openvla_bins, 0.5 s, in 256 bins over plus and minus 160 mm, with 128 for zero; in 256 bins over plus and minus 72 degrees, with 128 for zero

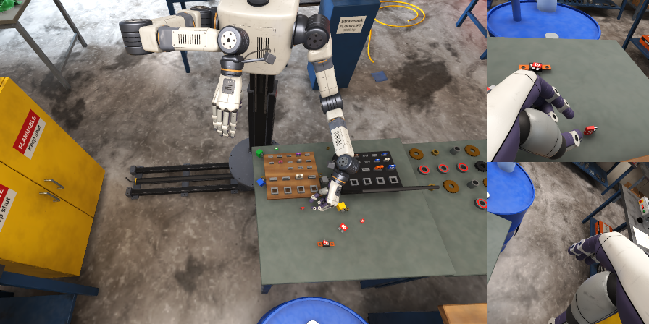R -26 -132 819, 4 50 86, -22 85 -48, 96, tips 15 -12 123, 21 106 124, 4 106 125, -13 107 122, -28 104 102. L 300 181 1143, -67 44 59, -12 -85 50, 7, tips 15 -31 125, 15 -62 125, 7 -43 74, -10 -41 66, -22 -39 60. Base. Camera 2019, -4 -50 -86

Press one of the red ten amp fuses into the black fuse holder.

128 128 128 128 128 128 255 128 128 128 128 128 128 128 128 128 128 128 128 128 128 128 117 133 135 128 128 129 18 128 128 128 128 128 128 128 128 128 128 128 128 128 128 128 128 128 128
